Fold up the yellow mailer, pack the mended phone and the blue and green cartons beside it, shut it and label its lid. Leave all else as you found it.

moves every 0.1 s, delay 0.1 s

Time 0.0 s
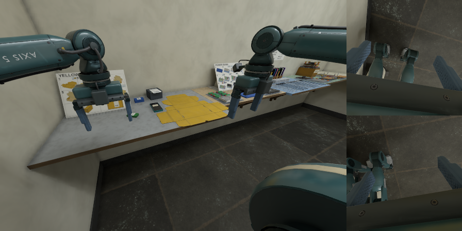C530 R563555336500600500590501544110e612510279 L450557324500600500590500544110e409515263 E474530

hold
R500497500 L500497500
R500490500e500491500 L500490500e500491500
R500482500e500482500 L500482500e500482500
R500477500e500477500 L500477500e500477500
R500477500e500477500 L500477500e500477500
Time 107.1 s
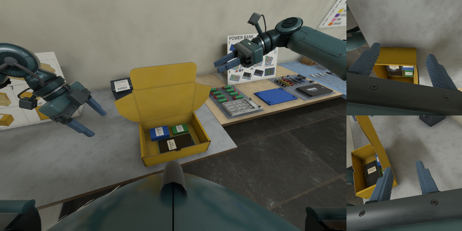C546 R542551354413550501501500600040e613535283 L438577308534594500501500600080e369535253 E500546

B499499501
B496496506
B490489515
B484481526
B478474536
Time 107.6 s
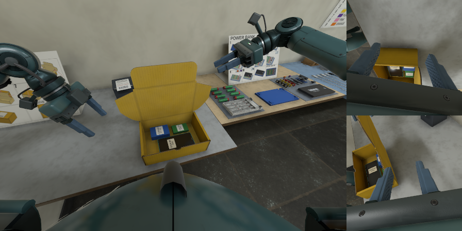C546 R542551354413550501501500600040e613535283 L438577308534594500501500600080e370535250 E500546

B474469543
B472467546
B472466547
B473468545
B477472539
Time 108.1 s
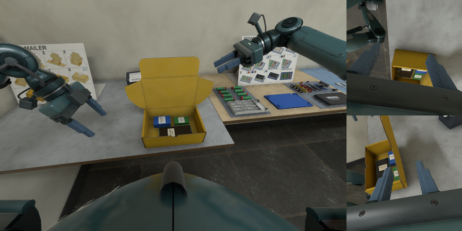C546 R542551354413550501501500600040e612535283 L438577308534594500501500600080e369535253 E500546

B481478531
B487485522
B494493511
hold
hold
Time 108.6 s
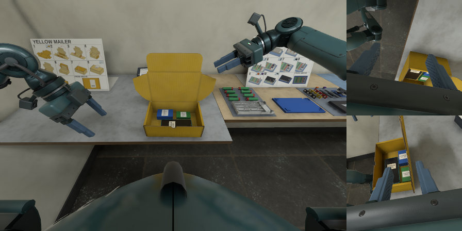C546 R542551354413550501501500600040e612535283 L438577308534594500501500600080e369535253 E500546

hold
hold
hold
hold
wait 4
R498501500 L502498504500500498495
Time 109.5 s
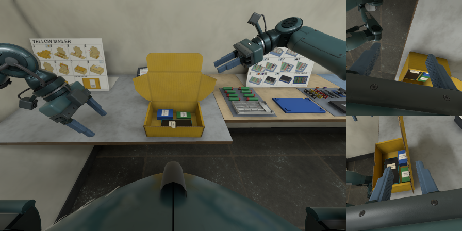C546 R542551354413550501501500600040e613535283 L438577308534594500501500600080e369535253 E500546

R487509500e498509502 L510489523500500491500
R476518500e495514506 L520479544500500483495
R471522501500501500500 L525474555500500479495
R471521500 L525473556500500477495
R470521499500501500500 L524472556500500477495
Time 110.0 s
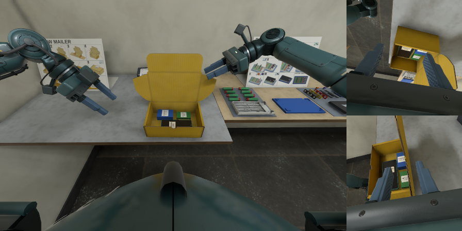C546 R530560354413550502502500600040e610540286 L448567329560580499502500600067e375533267 E500546

R472520500 L524472556500500477495
R483512501 L524472556500500477495
R494504500 L522474556500500479495
R500500500 L516485554501500486495
L509497550501500493495
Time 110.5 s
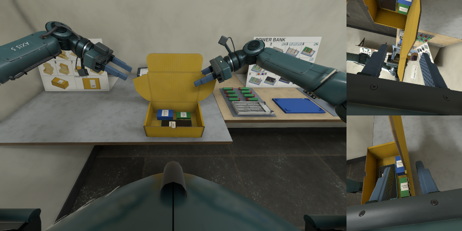C546 R523566354413550502502500600040e607543288 L460554362586552497503500600052e392537289 E500546

L504502532500500497495
L502501512500500499495
L500500502501499500495
L499500500501499500495
L499501500500500500495
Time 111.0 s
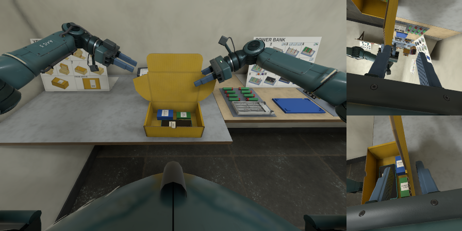C546 R523565355413550502502500600040e608543288 L461554367587550498503500600040e400537295 E500546

hold
hold
R500500500500500500495
hold
hold
R500500500500500500495
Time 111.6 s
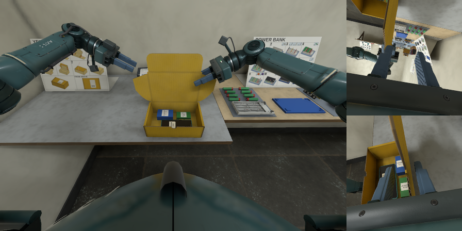C546 R523565355413550502502500600035e608543288 L461554367587550497503500600040e400537295 E500546

hold
R500500500500500500495
hold
R500500500500500500495
hold
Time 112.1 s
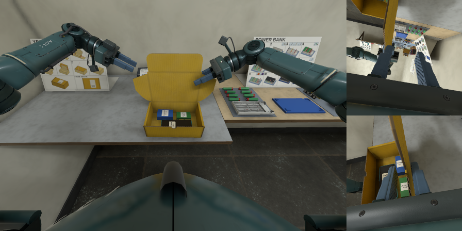C546 R523565355413550502502500600021e608543288 L461554367587550497503500600040e400537295 E500546

R500500500500500500495
hold
R500500500500500500495
hold
R500500500500500500497
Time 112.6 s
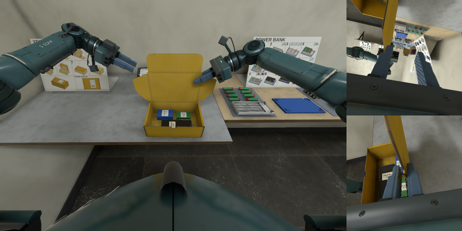C546 R523565355413550502502500600010e608543288 L461554367587550497503500600040e400537295 E500546

hold
R500500500500500500497
hold
hold
L500502500
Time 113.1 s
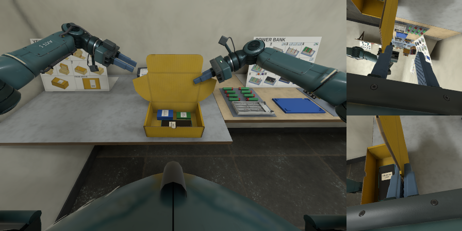C546 R523565355413550503503500600003e608543288 L461554367587550497503500600040e400537295 E500546

L503519499e497505497
R500500500499500500505e500497500 L505537496
L506537488
L507526481
R500500499 L510513475
